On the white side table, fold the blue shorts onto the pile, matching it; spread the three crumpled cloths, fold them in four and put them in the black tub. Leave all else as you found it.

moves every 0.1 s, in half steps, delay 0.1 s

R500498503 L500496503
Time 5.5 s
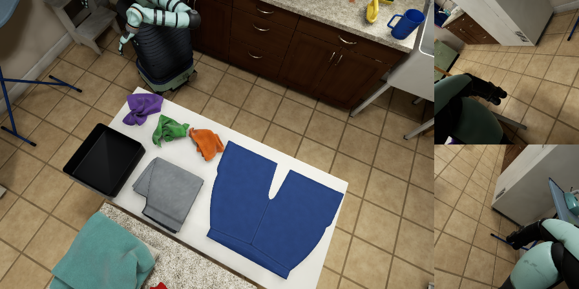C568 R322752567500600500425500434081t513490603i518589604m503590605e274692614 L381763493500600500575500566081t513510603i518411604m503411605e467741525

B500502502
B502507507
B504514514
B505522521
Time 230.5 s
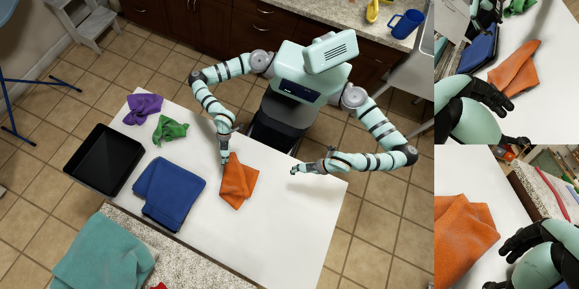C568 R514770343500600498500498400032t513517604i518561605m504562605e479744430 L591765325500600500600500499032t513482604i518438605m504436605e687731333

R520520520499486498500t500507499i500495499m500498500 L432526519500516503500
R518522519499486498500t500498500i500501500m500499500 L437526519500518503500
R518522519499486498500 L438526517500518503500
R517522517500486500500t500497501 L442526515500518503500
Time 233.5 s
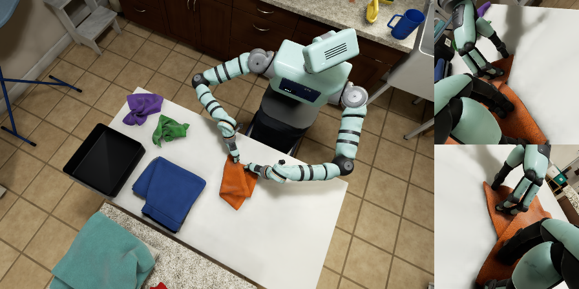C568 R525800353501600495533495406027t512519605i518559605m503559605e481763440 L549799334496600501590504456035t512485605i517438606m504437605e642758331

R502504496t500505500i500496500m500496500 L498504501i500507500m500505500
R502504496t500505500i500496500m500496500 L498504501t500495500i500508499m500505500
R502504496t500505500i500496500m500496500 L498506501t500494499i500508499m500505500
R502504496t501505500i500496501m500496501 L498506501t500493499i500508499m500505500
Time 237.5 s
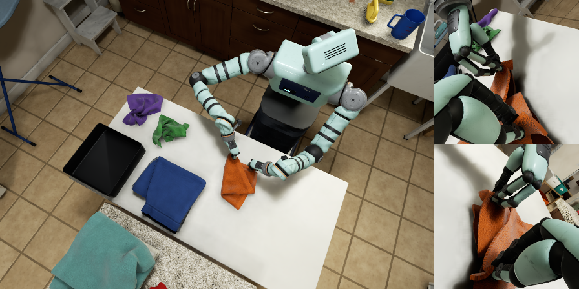C568 R524784351503600493540493409000t511537604i518542605m504538602e478754438 L549784333497600501590503457001t513471604i518458605m507457604e623780350

R496442498496490498500t507537476 L523444488504504505500e532458449
R496442498496488498500 L533442484504504505500e530460456
R496438495495488496500 L538438480504506505500e524464465
R496438495495488496500 L542438477504506505500e523466471
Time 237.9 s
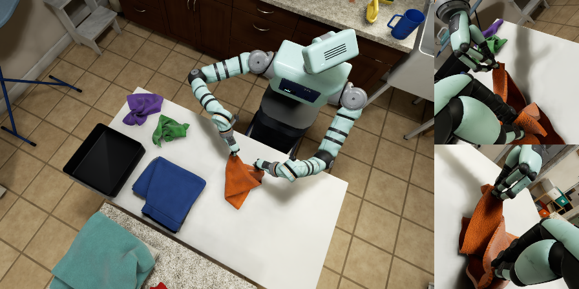C568 R523770349506599490548488413000t511538604i518542606m504538602e477748437 L556770329493600504588508453001t513471604i518458605m507457604e630771341

R495438496495488496500t507536476i496473484 L547438473504506505500
R496436495495488496500 L549436472504504505500
R496436495495488496500 L550436474505504506500
R496438495493490497500 L550438476505506506500
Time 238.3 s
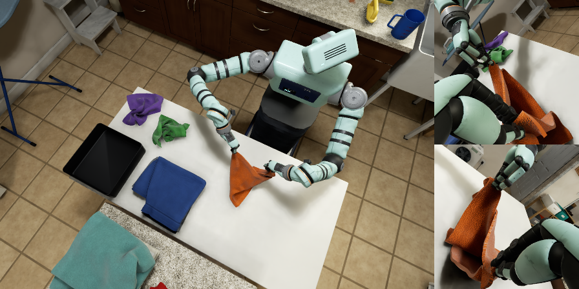C568 R522758348509599487555484418000t511539604i519542606m504539602e477743435 L565758324489599506586512451001t513471604i518458605m507456604e637763334

R498438497493490497500 L546438479504506505500
R498438497495492496500t507535477 L543438481504504505500i496527483e522460482
R498440497495492496500 L543440481504504505500e518462484
R499442498495494496500 L542442482504504505500
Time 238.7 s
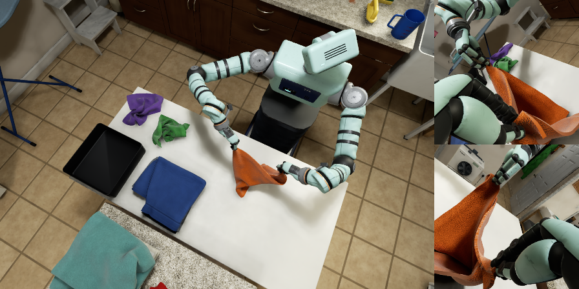C568 R521745347513598484560479423000t511539604i519542606m504539602e478738433 L574745319486599509584517448001t514471604i518458605m507456604e644754329

R499444498495494496500 L540444483504504505500
R497446500495494496500 L540446483504506505500
R500450500495494496500 L538448485501504504500
R500452500495494496500 L537450486501504504500m497511494
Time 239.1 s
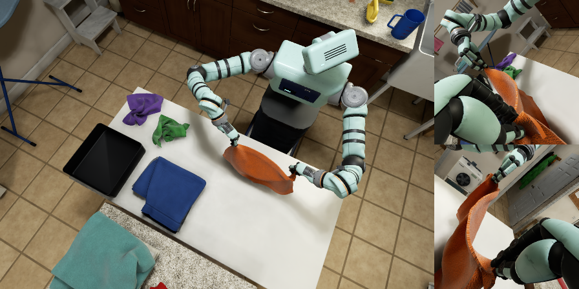C568 R520734346517597481563475427000t511540604i519542606m504539602e478734430 L582734315483598512581521446001t514471604i518458605m507456604e649745327

R499452498495494496500 L534454485504504505500
R499456498496496495500 L532458487
R500460500498496497500 L529460489502502503500
R500462503496496498500 L526464491502504503500
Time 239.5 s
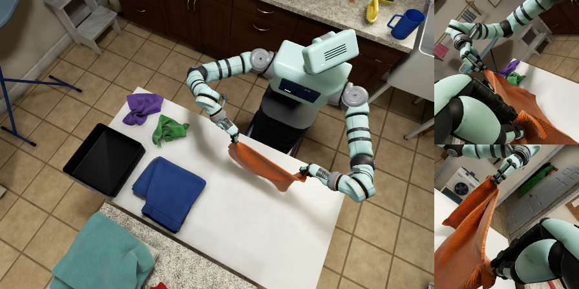C568 R520724346520596479566471430000t511540604i519542606m504539602e479731427 L590724311480597515579525444001t513471604i518458605m504456605e653737326

R500468503496496498500 L521470492501502504500e516466498
R501480502 L511482495e517476500
Le507488500
hold
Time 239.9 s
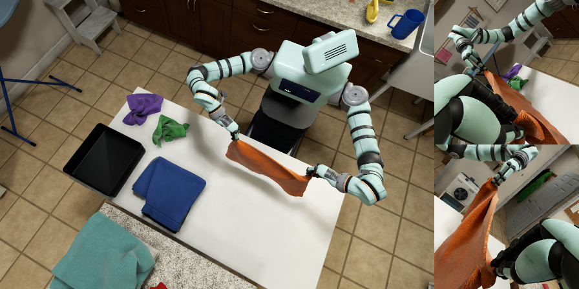C568 R520720346522595478566469432000t511540604i519542606m504539602e480729426 L592721310479597515579526444001t513471604i518458605m504456605e657732326

L501498502
hold
hold
hold
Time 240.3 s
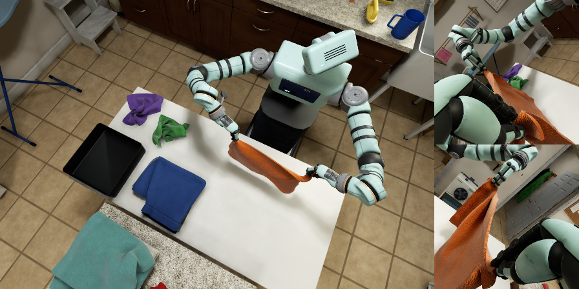C568 R520720346522595478566469432000t511540604i519542606m504539602e480729426 L592721310479597515579526444001t513471604i518458605m504456605e657732326

hold
hold
R502496499
hold
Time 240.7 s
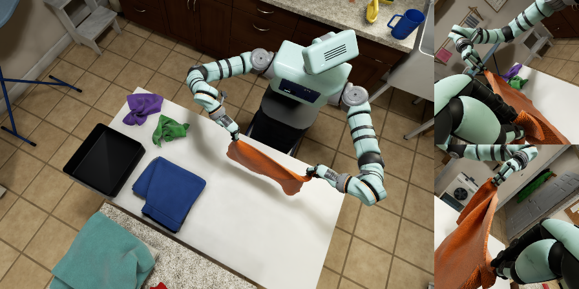C568 R520720345522595478566469432000t511540604i519542606m504539602e480729426 L592721310479597515579526444001t513471604i518458605m504456605e657732326

hold
hold
hold
hold
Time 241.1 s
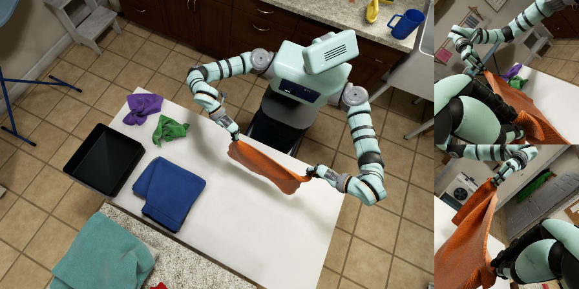C568 R520720345522595478566469432000t511540604i519542606m504539602e480729426 L592721310479597515579526444001t513471604i518458605m504456605e657732326

hold
hold
hold
hold
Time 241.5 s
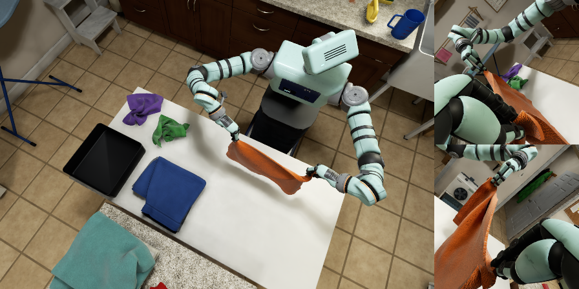C568 R520720345522595478566469432000t511540604i519542606m504539602e480729426 L592721310479597515579526444001t513471604i518458605m504456605e657732326

hold
hold
hold
hold
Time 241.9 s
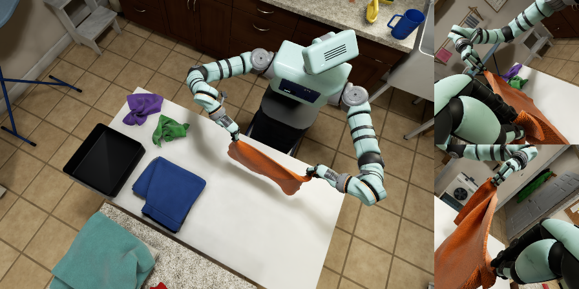C568 R520720345522595478566469432000t511540604i519542606m504539602e480729426 L592721310479597515579526444001t513471604i518458605m504456605e657732326

hold
hold
hold
hold
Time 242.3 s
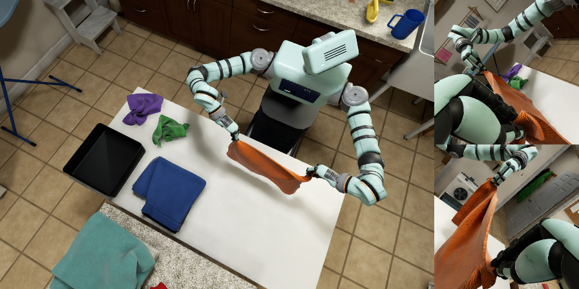C568 R520720345522595478566469432000t511540604i519542606m504539602e480729426 L592721310479597515579526444001t513471604i518458605m504456605e657732326

hold
hold
hold
hold
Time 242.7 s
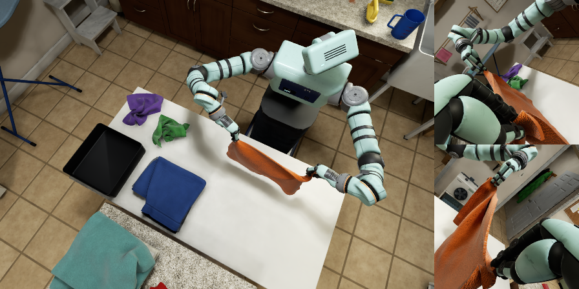C568 R520720345522595478566469432000t511540604i519542606m504539602e480729426 L592721310479597515579526444001t513471604i518458605m504456605e657732326

hold
hold
hold
hold
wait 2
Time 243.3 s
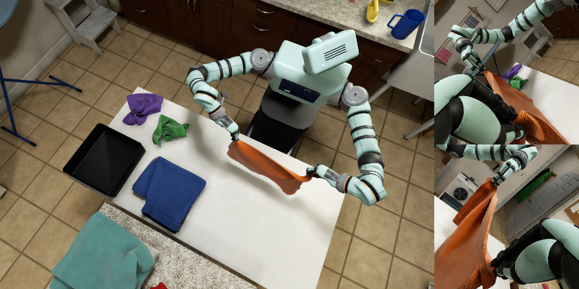C568 R520720345522595478566469432000t511540604i519542606m504539602e480729426 L592721310479597515579526444001t513471604i518458605m504456605e657732326

hold
hold
hold
hold
hold
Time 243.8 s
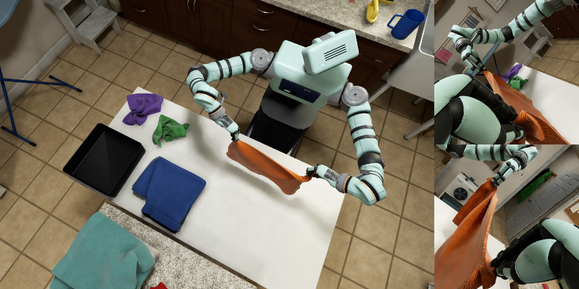C568 R520720345522595478566469432000t511540604i519542606m504539602e480729426 L592721310479597515579526444001t513471604i518458605m504456605e657732326

hold
hold
hold
R496498491497502502500 L499496491496498501500
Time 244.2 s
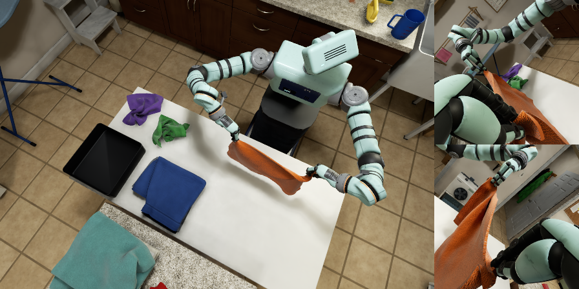C568 R520720345522595478566469432000t511540604i519542605m504539602e480729426 L592721310479597515579526444001t513471604i518458605m504456605e657732326

R490500475495502506500 L491496477490494503500
R485500466493502510500 L484498467485492503500
R482500461491504511500 L480500462484490505500
R481500457489504513500 L479500461482488506500
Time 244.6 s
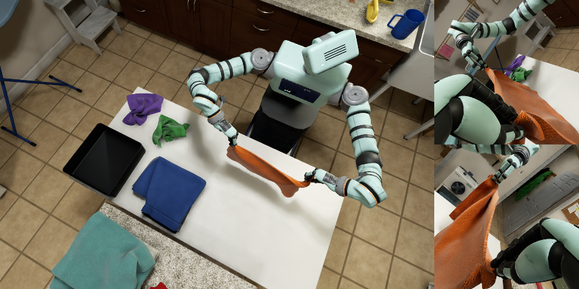C568 R516721336514595472567470432000t511540603i518539604m504540602e482729421 L587721301475597503582522447001t513471604i518458605m504456605e653731326

R482500454489504513500 L478500459481486504500
R480502452489504513500i497480487m501490496 L477500455479486505500
R479500451488504514500t507534477 L476500453477486506500
R478500452488504514500 L476500453477486506500
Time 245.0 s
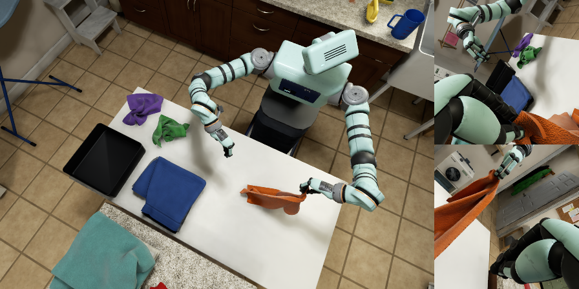C568 R511722326506594465568471433000t510541603i517535603m503540603e485729414 L582722292473595488585518451001t513471604i518458605m504456604e648731326

R479502454489504513500t503507497i500499500m501500501 L476500456479486505500e465502506
R481502457489504513500t503505498i500501500 L478500459481488504500
R482500458489504513500 L480500462482488506500i496527483
R486498463490504510500t503507497i499498499 L482500468484488505500
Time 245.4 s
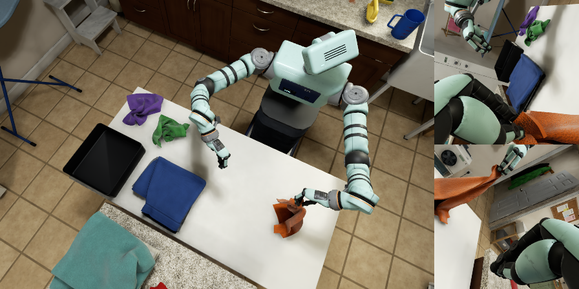C568 R506723316496591459569472433000t511540603i518538604m504541604e489729408 L577723281471592472589515457001t513471604i518458605m504456604e642730327

R489498471493502507500t502506497i500498499m500499500 L487500475485492503500
R495498486496502505500t501504498i501500500m499500501 L493498487
R499498498t500501499i501502501m499502501 L499496498497498502500
R501496504498500501500t500498500i502504502m499502502 L501496504498498501500
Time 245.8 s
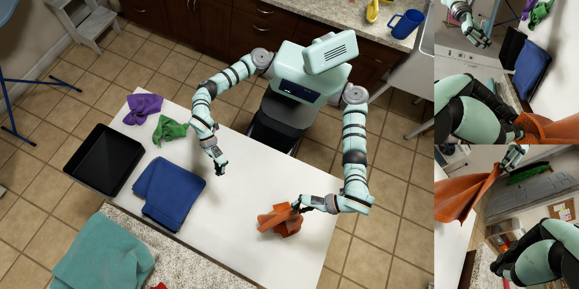C568 R504723311492589456569473433000t511540603i519538604m503542604e491729406 L575723277471589465590514460001t513471604i518458605m504457604e640730327

Rm499502501
Rt499499500
R501498502i501502501
hold
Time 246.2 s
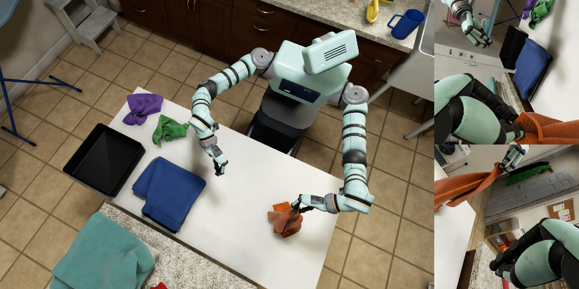C568 R504723311492589455569473433000t510540602i519539604m502543605e491729406 L575723277471589465591514460001t513471604i518458605m504456604e640731327

hold
Rt499499500
Ri501502501 L501496504
hold
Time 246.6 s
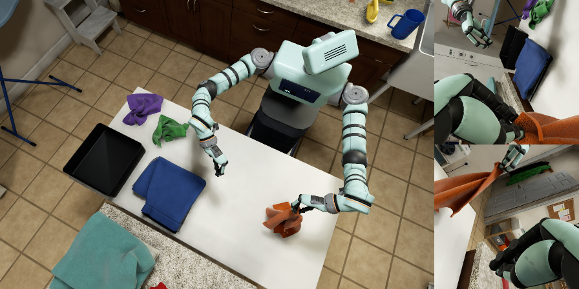C568 R504723311492589455569473433000t510540602i520539605m502544605e491729406 L575723277471589465591514460001t513471604i518458605m504456604e640731327

hold
hold
hold
R509512516 L509512516502500499500
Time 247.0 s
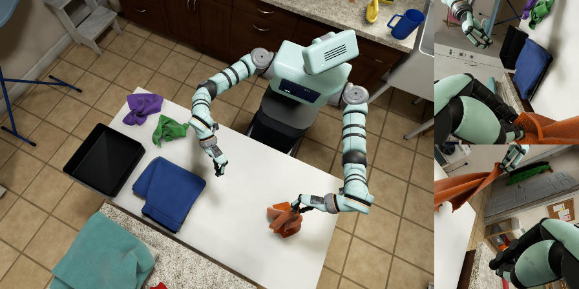C568 R504723311492589455569473433000t510540602i520540605m502544605e491729406 L575723277471589465591514460001t513471604i518458605m504456604e640731327

R514528529502500499500 L514528529
R517538537503498498500 L517538537503502498500
R518542539505498496500 L521542539505502496500
R520546542506498498500i500501500 L522548544505502496500
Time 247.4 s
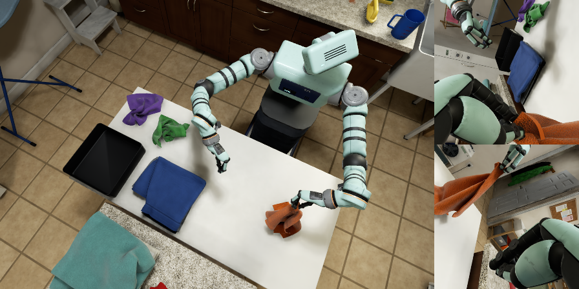C568 R508731318494590457569473433000t510540602i520540605m502544605e486736412 L578731284472590467591513460001t513471604i518458605m504457604e647742327

R523550545506498498500 L524552547505500496500
R525556548508498497500 L526556550506500495500
R525558551508498497500 L525558551508502494500e531558512
R526560553508498497500 L526560553508502494500e532558517
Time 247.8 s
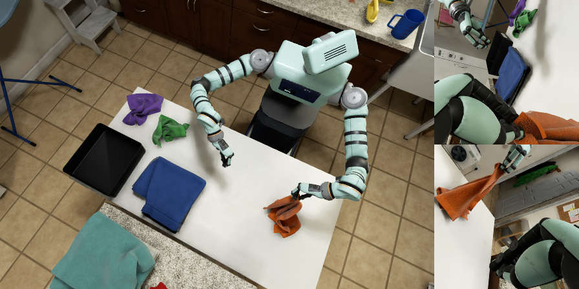C568 R513744329495592461570475433000t510539602i519538604m502544605e482743422 L583744295475592470591512460001t513471604i518458605m504457604e656755328

R527564554508498497500 L527564554508502494500
R527564554509498496500 L527566554508502494500
R527564554509496496500e494538539 L528566556508502494500
R527566554510496497500e497538540 L528566556510502493500
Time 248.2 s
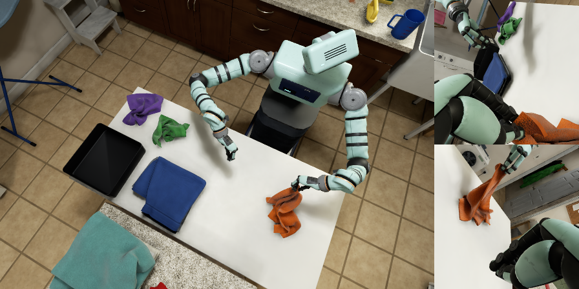C568 R519759340498594467570477432000t510539602i519538604m502544605e479750433 L589759307478594475591510460001t513471604i518458605m504457604e665767333

R527566554510498497500 L527566554510502493500
R527564554510498497500i501503501 L527566554510502493500
R527564554509498496500 L527566554510500493500e529548533
R526562553509498496500t499500499 L526562553510500493500e526546536
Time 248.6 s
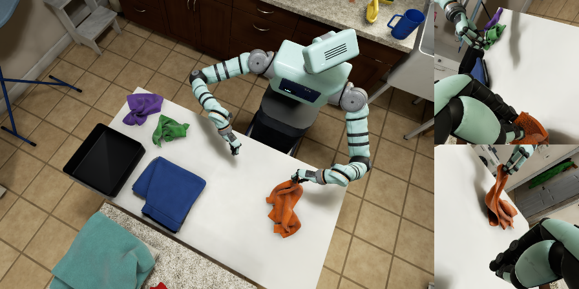C568 R524774352501596473571481432000t510539602i520539604m502544605e478756442 L595774319483597482591509460001t513471604i518458605m504457604e674777341

R525560551510498497500i501502501 L524558550508502494500e526540536
R524554550510498497500 L522554548507502493500e526534536
R524552547509498496500 L524552547507502493500e523532535
R522548544508498497500t499500500 L523548545508502494500
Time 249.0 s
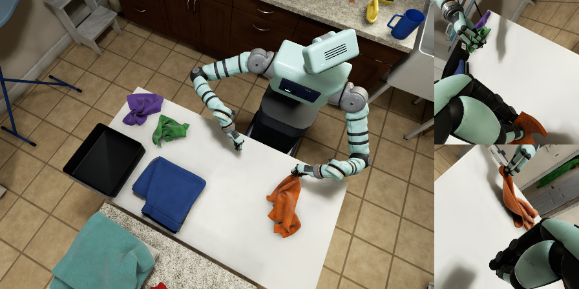C568 R530787363503598480571484432000t510540601i520540605m502544605e479761451 L600787329487598487591507460001t513471604i518458605m504457604e680785349

R520544542508498497500 L520544542508500494500
R520536538508500497500 L517538537506500495500
R515530531506500498500 L515532531505502496500
R508516519 L510516520
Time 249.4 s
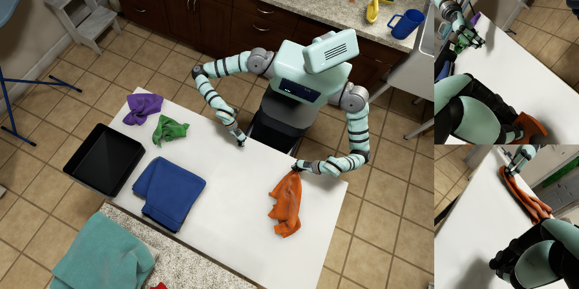C568 R534796371505599485571486431000t510540602i520540605m502544605e480764457 L604796337490599492591506459001t513471604i518458605m504457604e685790356

R503504508
R501498502 L501498502
Ri499500500
hold
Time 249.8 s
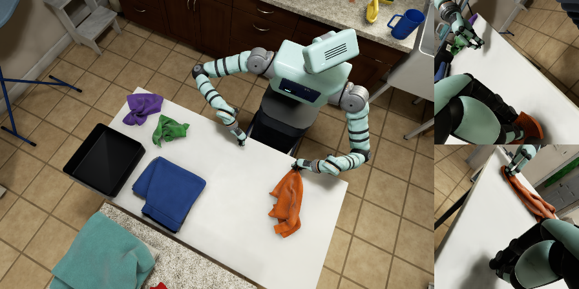C568 R534797372505599485571486431000t510540602i520540605m502544605e480764457 L604797338491599493591506459001t513471604i518458605m504457604e685790357

hold
L502498499
Rm501499500
Ri500499500
L500496500
hold
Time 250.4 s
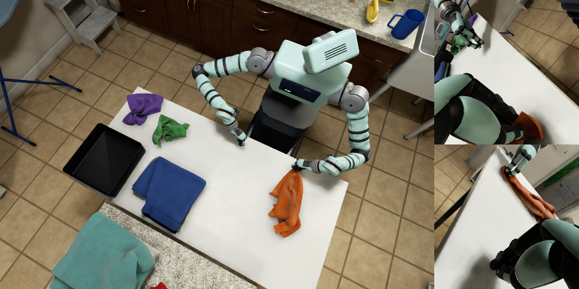C568 R534797372505599485571486431000t510539602i519540605m502544606e480764457 L604797338491599493591506459001t513471604i518458605m504457604e685790356

hold
L501498502
R501496502t499499500i500501500m500500499 L500494500
R498492501t499490502i501507502m499507501 L496482495500498500500
R496486501502502499500t499477503i501520503m499519502 L492472489e486486478
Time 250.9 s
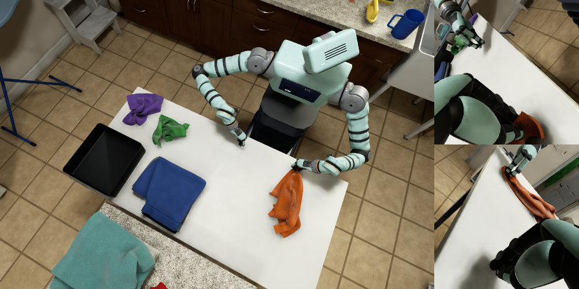C568 R534796372505599485571486431000t510538602i520541605m502545605e480764457 L604795337491599492591505460001t513471604i518458605m504457604e685789355

R494484499502504499500t499471501i500527501m500523501 L489466485503500500500e483482473
R494482499502504499500t500477500i500521500m501515499 L488460487503500500500e483478470
R494480499502504499500t501487499i499513498m501510498 L488458487501498502500
R493480497502506499500t502495500i498506499 L487456485501498502500
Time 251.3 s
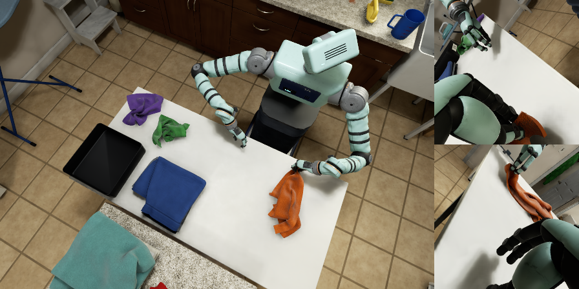C568 R532792371506599487568486428043t509510603i520566606m502567606e479761457 L601787333490599494592507461001t513471604i518458605m504457604e681784349

R493478497502506496500 L485452483
R493476497502504496500m501501500 L485448483501498502500
R490474497502504499500t501500501 L484446485501498502500
R489472495502506499500 L481444484503498500500e472464468
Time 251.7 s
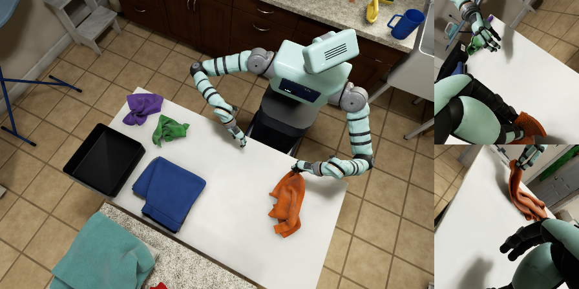C568 R530788371508599488566486426046t511510604i518568606m503569605e478758456 L597777330490599495592508462001t513471604i518458605m504457604e678776341

R489470495502506499500 L481440484503498500500e469462468
R489470495504506495500t501501500 L481438487501498502500
R488468494506510488500t502501500 L481436487502498503500
R487464492508516484500 L478430486504496505500
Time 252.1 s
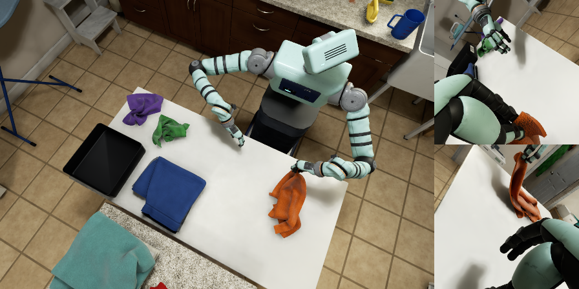C568 R528782369512599491561485422045t512510604i518568606m503569605e477754455 L593764326489599497593509463001t513471604i518458605m504457604e673767335

R484462492512520479500t501500500 L476428488504496505500
R483458493514520475500 L473426487505496504500e462454478
R481456491514520475500 L470422489506496505500e458454479
R480456490514520475500 L469422491505494506500e460450482
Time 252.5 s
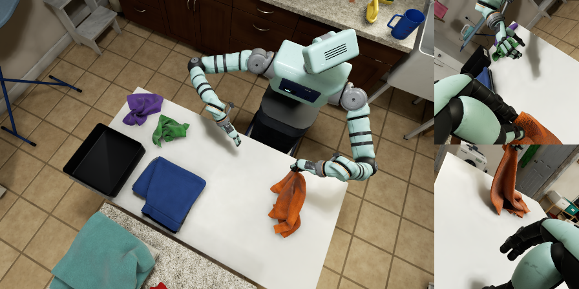C568 R524774367528596498546485412045t513510604i518568606m503569605e476749455 L586748323486599501593513466001t513471604i518458605m504457604e665755329

R480456490513522473500 L470422492504494505500e461448484
R483454490513522473500 L473418493504496505500t506461477m501511493e459446488
R485456489514520475500 L474420494505496506500
R485456489512520476500 L478422496505496506500
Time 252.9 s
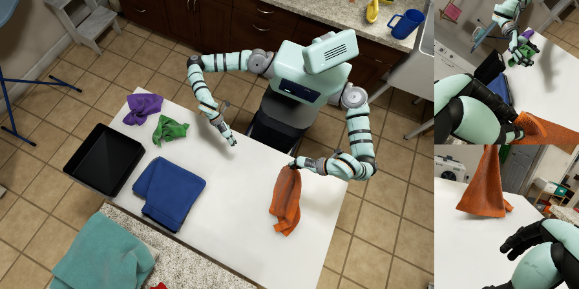C568 R520763364548588502526488404045t513510604i518568606m503569605e475745455 L579729321482598505594518471000t513471604i518458605m501457604e657743326

R489458488511522475500 L483426497504494505500m503510494
R492460489510522476500 L487426499502494506500
R492460489506522478500 L490428500503496508500
R493462490502522479500 L491432501503496510500
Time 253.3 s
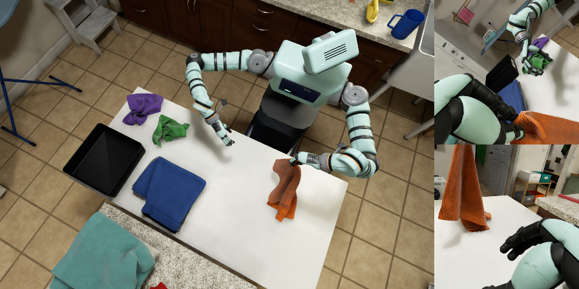C568 R518755361562579499510491401045t513510604i518568606m503569605e475741455 L576716320479597506594522474000t513471604i518458605m501457604e652731326

R494464492499522478500 L492434503501496512500
R494464492499522478500 L494436502501496509500
R494466492500522480500 L494438502501496509500e476466505
R494468492499522481500 L494440502501498509500e473472507
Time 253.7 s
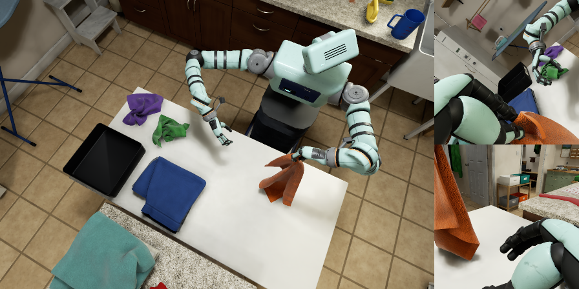C568 R517748359572568488492491401045t513510604i518568606m503569605e475739458 L573702320472596507593529477000t513471604i518458605m501457604e649723327

R495468494499520481500 L497442502501498509500
R495468494500520483500 L498444501501496509500
R498472494500520483500 L500446503501496509500
R498472494500518483500 L500450503500496507500
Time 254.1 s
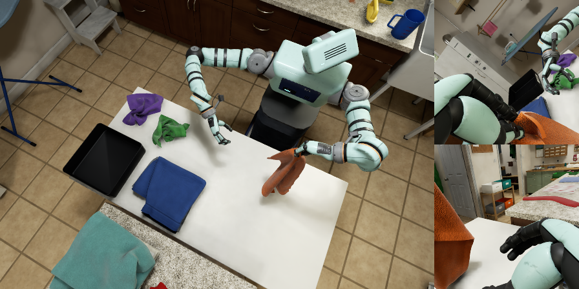C568 R516741357578557476476493403045t513510604i518568606m503569605e475736461 L572690321466594508591535480000t513470604i518458605m501457604e645716329

R498474494500516483500 L498454501500498507500
R498476494499516486500 L500456500500498507500
R498476497501516487500 L501458502500498507500
R500478497501514487500 L502460503502496506500
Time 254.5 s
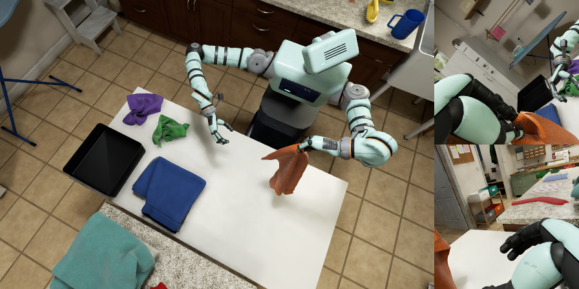C568 R515736355581548467463497407045t513510604i518568606m503569605e475732463 L571681320461592508590539481000t513470604i518458605m501457604e643710331

R500480497499512488500 L504464502502496506500i496528483
R499482498499510491500 L504472502
R500488500499506496500 L504484502500500503500
Lt506461477
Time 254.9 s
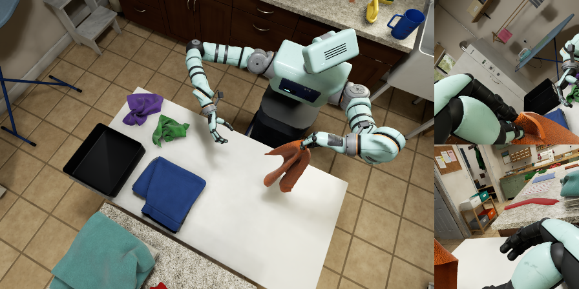C568 R514733354582543461457500410045t513510604i518568606m503569605e476730464 L571675321459591508589542483000t513470604i518458605m501457604e642706332

hold
R503498500500500500500
hold
Lm503511494
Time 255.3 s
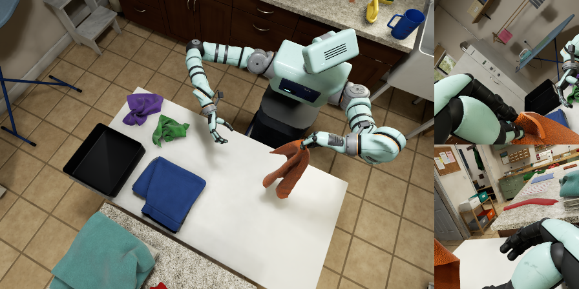C568 R514733353582542461456500410045t513510604i518568606m503569605e476730464 L571676320459591508589542483000t513470604i518458605m501457604e642706332

hold
hold
hold
hold
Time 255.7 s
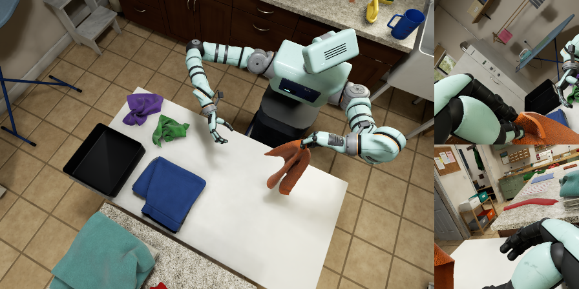C568 R514733354582542461457500410045t513510604i518568606m503569605e476730464 L571676321459591508589542483000t513470604i518458605m503457604e642706332

hold
hold
L505496504
hold
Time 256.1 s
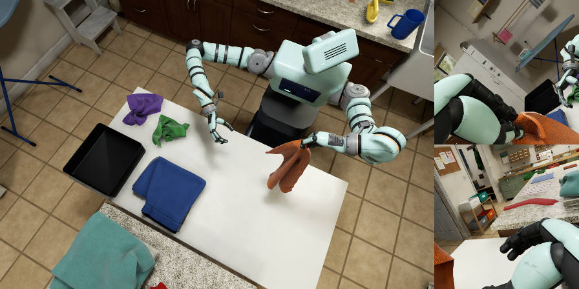C568 R514733353582542461457500410045t513510604i518568606m503569605e476730464 L571675321459591508589542483000t513470604i518458605m503457604e643706332

L504498502
hold
hold
hold
